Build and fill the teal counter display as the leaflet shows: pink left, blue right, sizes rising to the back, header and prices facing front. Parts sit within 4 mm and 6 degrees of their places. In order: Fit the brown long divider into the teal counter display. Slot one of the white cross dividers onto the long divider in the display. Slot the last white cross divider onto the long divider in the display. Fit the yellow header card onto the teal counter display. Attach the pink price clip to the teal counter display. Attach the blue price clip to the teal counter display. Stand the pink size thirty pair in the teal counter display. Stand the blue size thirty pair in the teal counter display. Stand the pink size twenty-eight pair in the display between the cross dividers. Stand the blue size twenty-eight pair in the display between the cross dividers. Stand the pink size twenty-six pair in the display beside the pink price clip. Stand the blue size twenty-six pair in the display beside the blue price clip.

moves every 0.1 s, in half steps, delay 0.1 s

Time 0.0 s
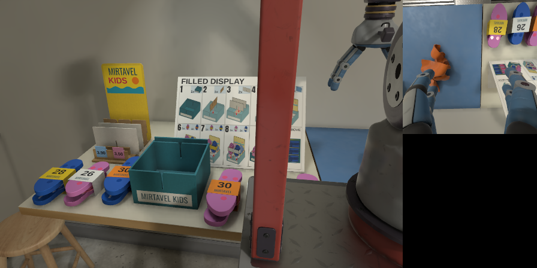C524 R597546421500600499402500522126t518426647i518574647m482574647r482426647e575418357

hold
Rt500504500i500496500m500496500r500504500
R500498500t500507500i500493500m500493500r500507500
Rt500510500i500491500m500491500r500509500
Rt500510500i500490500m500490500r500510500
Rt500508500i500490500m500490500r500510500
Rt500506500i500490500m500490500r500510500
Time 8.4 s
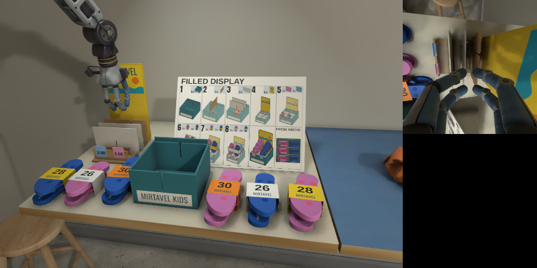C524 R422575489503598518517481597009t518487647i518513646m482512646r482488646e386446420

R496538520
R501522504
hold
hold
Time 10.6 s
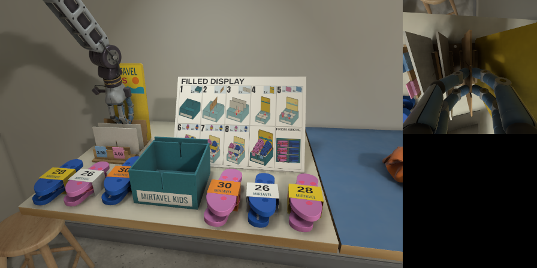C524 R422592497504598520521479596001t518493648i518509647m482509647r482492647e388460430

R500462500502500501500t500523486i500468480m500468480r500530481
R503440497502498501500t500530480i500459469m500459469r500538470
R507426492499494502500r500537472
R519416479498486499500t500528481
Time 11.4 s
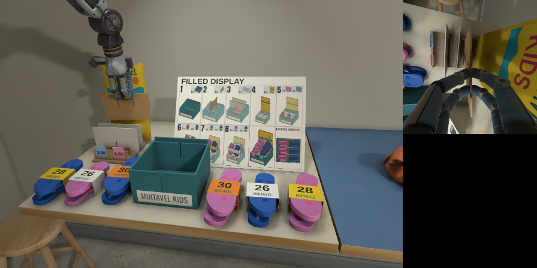C524 R428564489501598521501479598000t518495646i518507646m482507646r482495645e387444417

R541446446496462499500
R538470443496462499500
R536486440496462499500
R536496440498462499500
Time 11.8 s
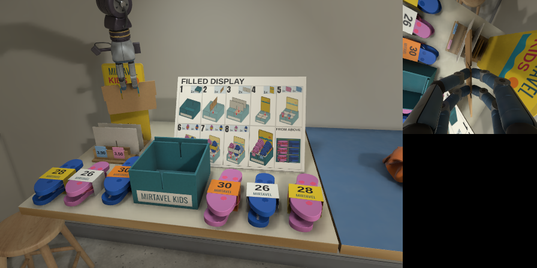C524 R436554477497598518474482595000t518495646i518507646m482507646r482495645e389437407

R536498440498462499500
R534498440496462499500
R534498440497460497500
R534498440497460497500
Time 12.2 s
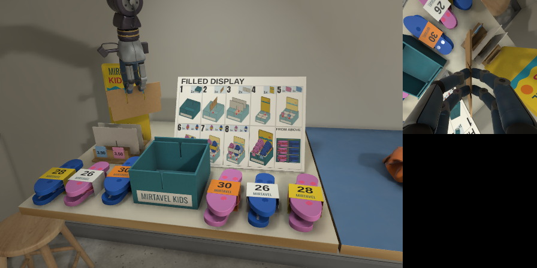C524 R444553464493599515448483584000t518495646i518507646m482507646r482495645e394436401

R536498440496462499500
R534498440496462499500
R534498440499462497500
R534498440499462497500
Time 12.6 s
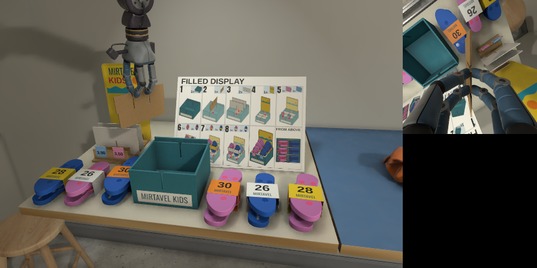C524 R451553451490599511426485566000t518495646i518507646m482507646r482495645e398436396

R536498440496462499500
R534498442496462499500
R534500442496462499500
R539506439497462497500
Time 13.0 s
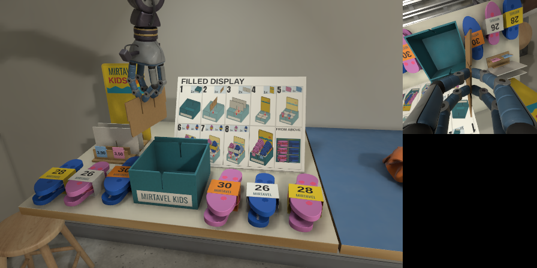C524 R459552437488599506409487540000t518495646i518507646m482507646r482495645e402436390

R545516441497466497500
R549534447498476499500i500460470r500536473
R550550455498486499500
R544550468
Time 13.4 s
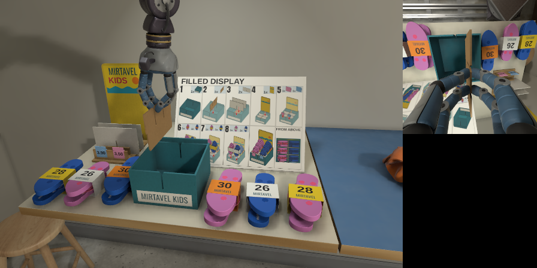C524 R469559425488599503403487522000t518495646i518507646m482507646r482495645e410440387

R529536482
R513520492500500500500
hold
hold
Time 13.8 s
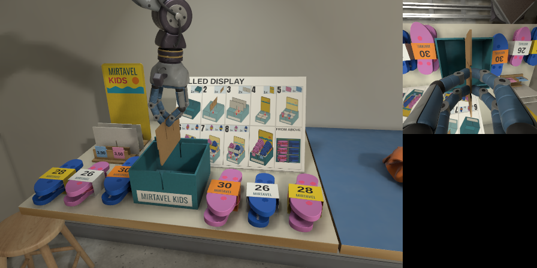C524 R473564422488599503403487521000t518495646i518507646m482507646r482495645e414444387

R500498500
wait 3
R499512502499498502500
R499526504
R501534503501498503500
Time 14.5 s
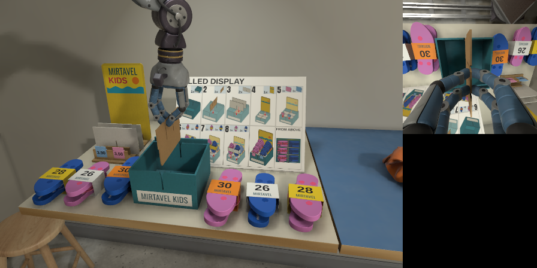C524 R473565422488599502403487521000t518495646i518507646m482507646r482495645e414444387

R500536500
R500550500
R498564499
R500574500
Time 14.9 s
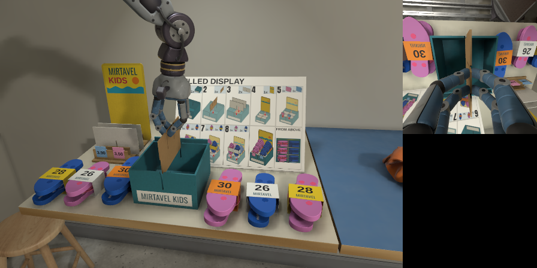C524 R473573423486599503403486520000t518495646i518507646m482507646r482495645e418449389

R500574500
R500564500
R500550500
R500532500
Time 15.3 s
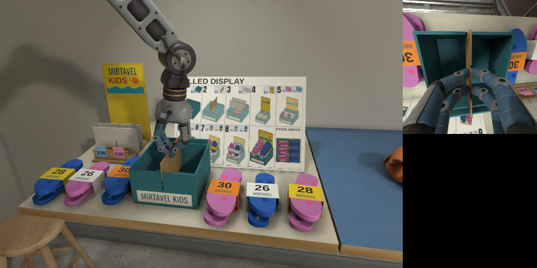C524 R473590423486599503403486520000t518495646i518507646m482507646r482495645e424459392

R500520500
R500508500
R500504500
hold
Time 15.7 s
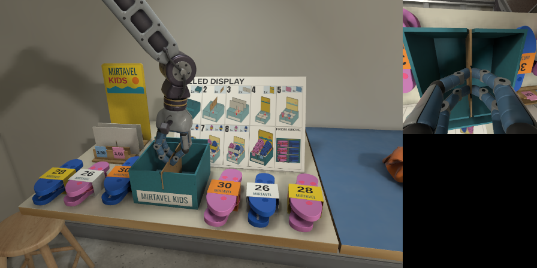C524 R473593423486599503403486520000t518495646i518507646m482507646r482495645e425460393

hold
R500500500
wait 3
Rt500517491i500473484m500474484r500524486
Rt500503499i500495498m500495498r500505498
Rt500499500i500500501m500500501r500499500
Ri500501500m500501500
Rt500500499
Rt500500499i500500499m500500499r500500499
Rt500496499i500503499m500503499r500497499
Rt500492500i500506499m500506499r500493500
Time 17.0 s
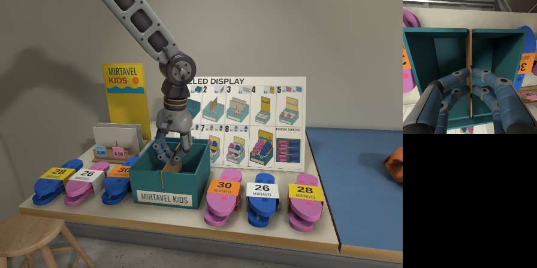C524 R473593423486599503403486520001t518492646i518510646m482510646r482492645e425460393

Rt500493501i500506500m500506500r500492501
Ri500503501m500503501r500495501
hold
Rr500500501
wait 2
R500482500
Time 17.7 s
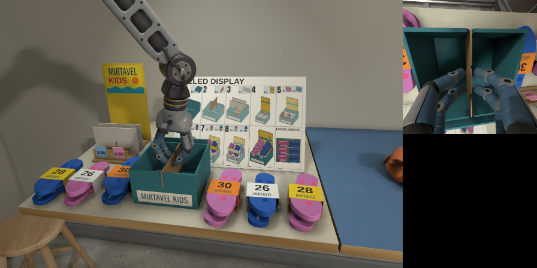C524 R473593423486599503403486520014t518485646i518515647m482515647r482485647e425460393

R497462501500502500500
R488448511500512500500
R478448522498522499500
R469448532498532499500
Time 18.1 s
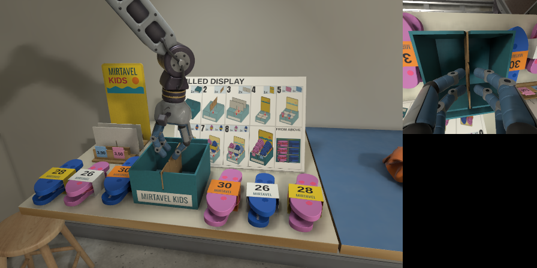C524 R472587424487599503404486523014t518485646i518515647m482515647r482485647e422456392

R463454536500536500500
R460460538500538500500
R457468541499538502500
R454476544500540500500
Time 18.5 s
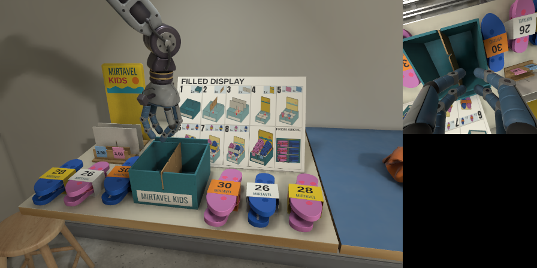C524 R464577431489599506413487547014t518485646i518515647m482515647r482485647e414447393

R452484545500540500500
R451490547500538500500
R450496549500538500500
R448500550500538500500
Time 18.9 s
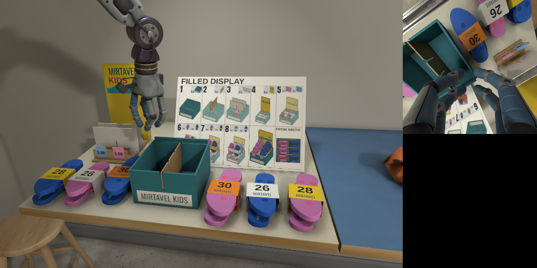C524 R455573441491599508430488570014t518485646i518515647m482515647r482485647e407443397

R448500550500538500500
R448500550500540500500
R448500550500540500500
R448500550500538500500
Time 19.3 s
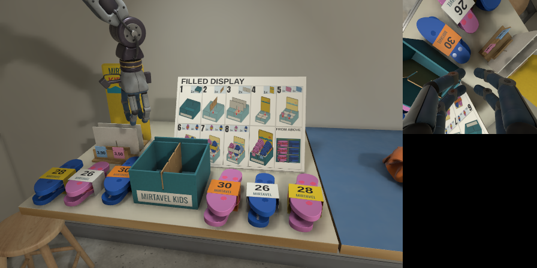C524 R444573452494599510453489587014t518485646i518515647m482515647r482485647e400441402

R448500550500538500500
R448502550502538501500
R448506550502538501500
R448514548500540500500
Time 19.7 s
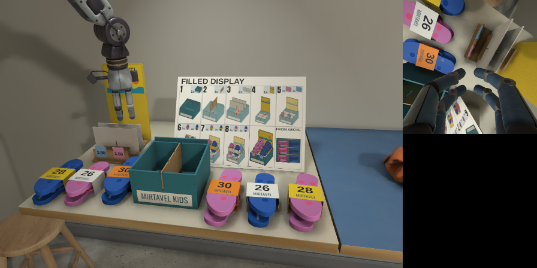C524 R433573463497599511479489597014t518485646i518515647m482515647r482485647e393440408

R448522548500540500500
R453532546500536500500
R457536541500532500500
R467534531500526500500
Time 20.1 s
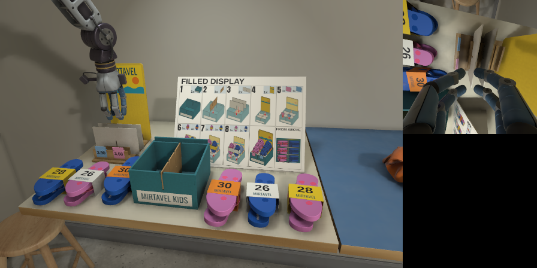C524 R422577473501599511507489599014t518485646i518515647m482515647r482485647e387443415

R476522522500518500500
R490512511500510500500
R497504503
R500500500
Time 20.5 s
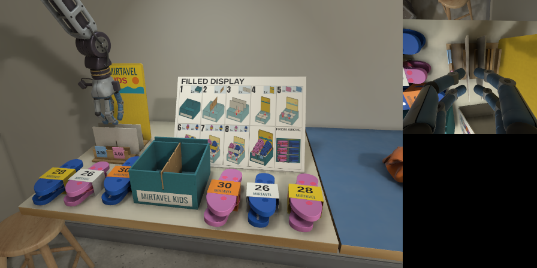C524 R417583478503599510521490597014t518485646i518515647m482515647r482485647e385447421

hold
hold
hold
R500514500
R500528500
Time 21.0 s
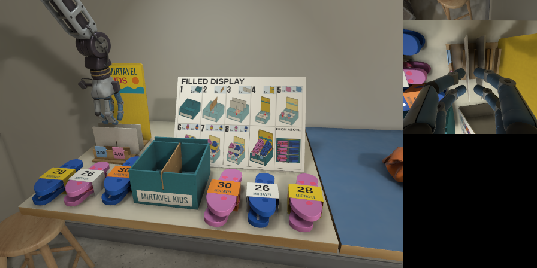C524 R417583478503599510521490597014t518485646i518515647m482515647r482485647e385447421

R502534501
R502532501
R500530500
R498528499
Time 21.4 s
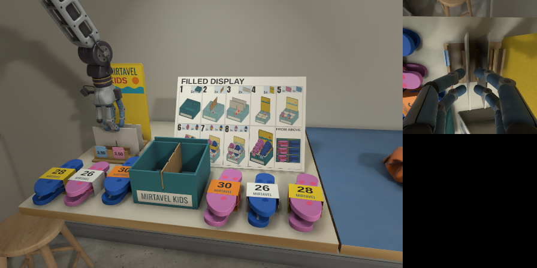C524 R417590478503599510521490597014t518485646i518515647m482515647r482485647e387451423

R500516500
hold
hold
hold
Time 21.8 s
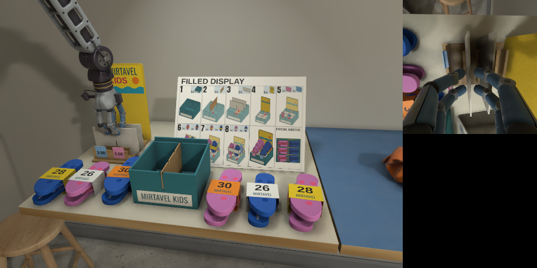C524 R417593478503599510521490597014t518485646i518515647m482515647r482485647e388453425

Rt500502500i500497500m500498500r500503500
Rt500505500i500495500m500495500r500506500
Ri500495500m500495500
Rt500505500i500495500m500495500r500506500
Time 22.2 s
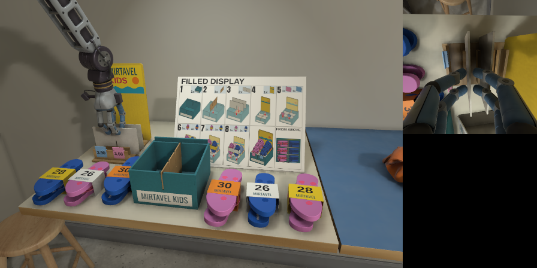C524 R417593478503599510521490597006t518489646i518511647m482511647r482490647e388453425

Rt500505500i500495500m500495500r500506500
Rt500505500i500495500m500495500
R500494500t500502500i500497499m500497499r500504499
R500478500t500512493i500480489m500480489r500521488
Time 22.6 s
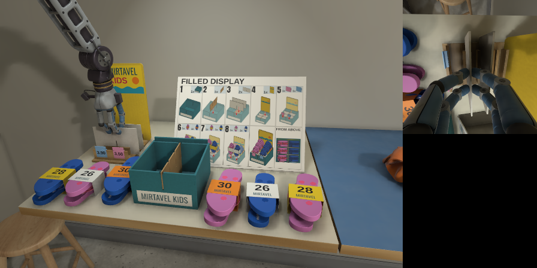C524 R417592478503599510521490597000t518492647i518509648m482509648r482492648e388453425

R500460500t500523485i500466477m500466477r500535476
R503444499502500501500t500528481i500460469m500460469r500541468
R511438493i500461470
R528438480t500526483m500461471r500539470
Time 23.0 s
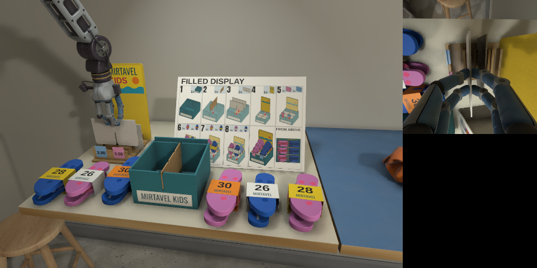C524 R418583478502599511521489597000t518495645i518507646m482507646r482495646e386448422

R547442467i500461471
R560440457
R567438450
R569440443498500499500
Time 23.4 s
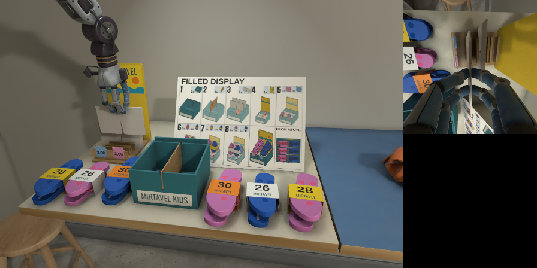C524 R428570470502599511521489597000t518495645i518507646m482507646r482495646e388440412

R570448434
R567462423
R565476416
R565490416
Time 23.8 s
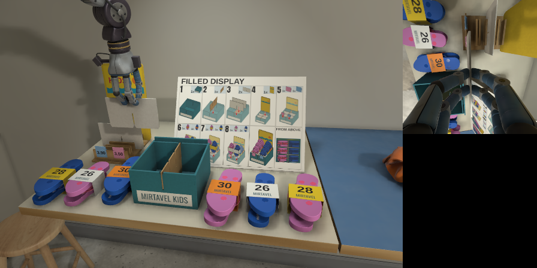C524 R442560455502599511521489597000t518495645i518507646m482507646r482495646e391434401

R570500420
R580510429
R588516438
R586520448
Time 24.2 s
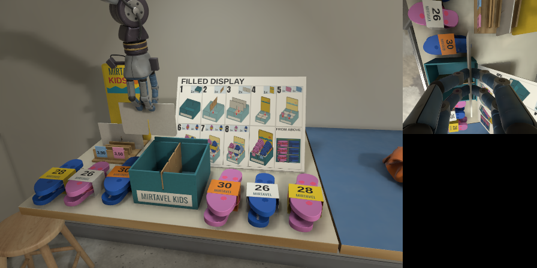C524 R458561439502599511521489597000t518495645i518507646m482507646r482495646e399434392

R576516455498500499500
R557514468
R538510479
R518504491
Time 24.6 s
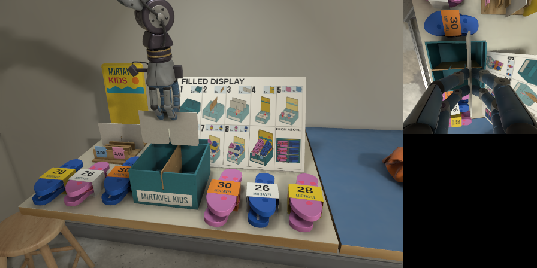C524 R473564430502599510521490597000t518495645i518507646m482507646r482495646e409440388

R505500497
hold
hold
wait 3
R503512499498500499500
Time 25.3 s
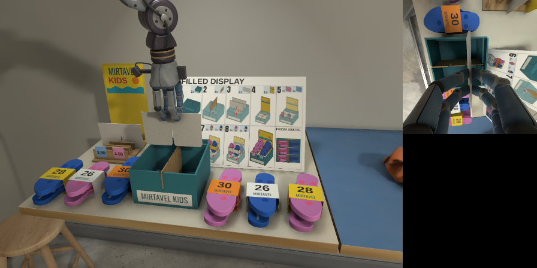C524 R474565429502599510521490597000t518495645i518507646m482507646r482495646e410441388

R503526497496500501500
R503534499496500501500
R502536501
R500548500
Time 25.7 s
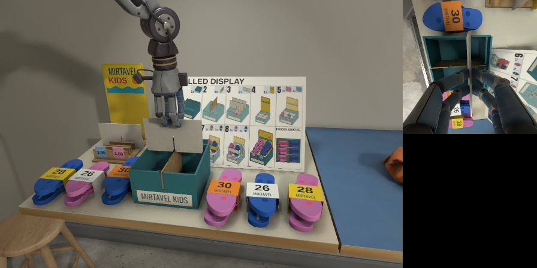C524 R474570429502600507521492597000t518495645i518507646m482507646r482495646e412443390

R500562500
R500574500
R500576500
R500566500
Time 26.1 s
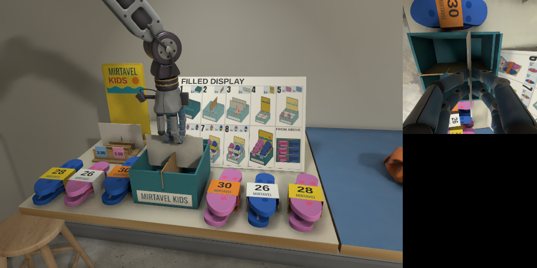C524 R474584429502600507521492597000t518495645i518507646m482507646r482495646e417450393

R500552500
R500534500
R500520500
R500508500
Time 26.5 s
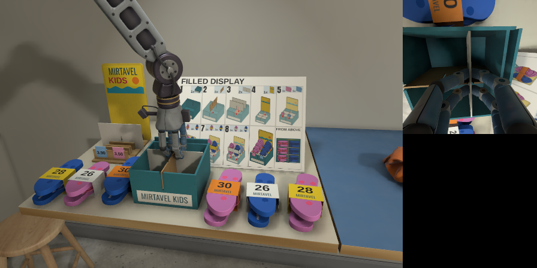C524 R474594429502600507521492597000t518495645i518507646m482507646r482495646e421457395

R500504500
hold
hold
R500500500
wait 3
Rt500516491i500474485m500474485r500526485
Rt500503499i500495498m500495498r500505498
Rt500499500i500500501m500501500r500499500
Ri500501500
Rt500500499
Rt500500499i500500499m500500499r500500499
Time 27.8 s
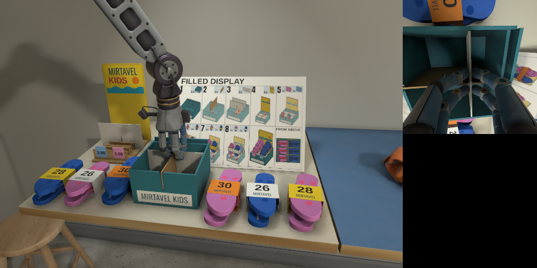C524 R474594429502600507521492597001t518492646i518509647m482509646r482492646e422457395

Rt500496499i500503499m500503499r500497499
Rt500493501i500506500m500506500r500492500
Rt500493501r500492500
Rt500497501r500495501
hold
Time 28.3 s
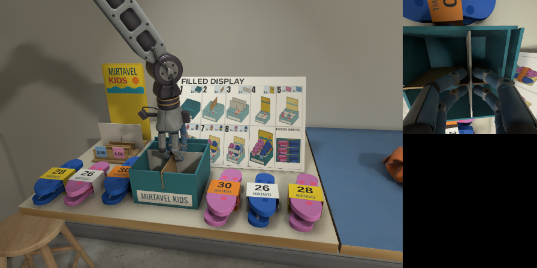C524 R474594429502600507521492597012t518486646i518514646m482514646r482486646e422457395

hold
R500484500r500501500
R497468501
R487458513
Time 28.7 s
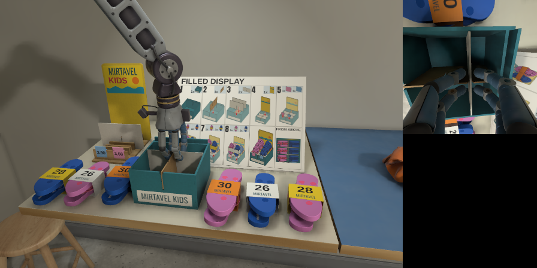C524 R474592429502600508521492597013t518486646i518515647m482515646r482485647e421457395

R472460529
R452460550
R439462564
R433464571
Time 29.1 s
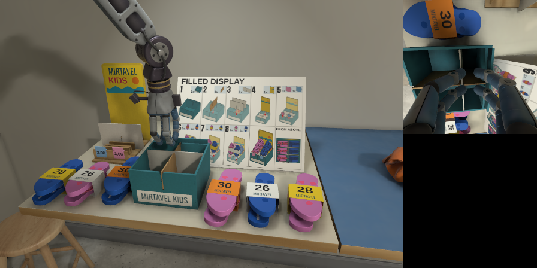C524 R467583437502600507521492597013t518486646i518515647m482515646r482485647e415450397

R430468572502500501500
R430472574
R430476574502500501500
R427484575
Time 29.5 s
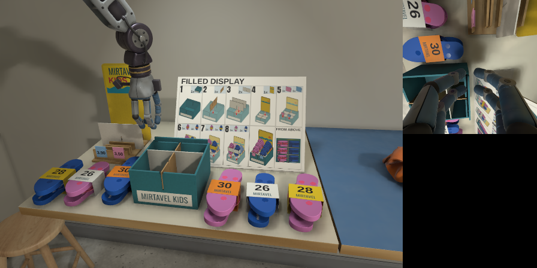C524 R452576453503600508521492597013t518486646i518515647m482515646r482485647e404445403

R427490575502500501500
R429496576
R429502576
R426510577502500501500
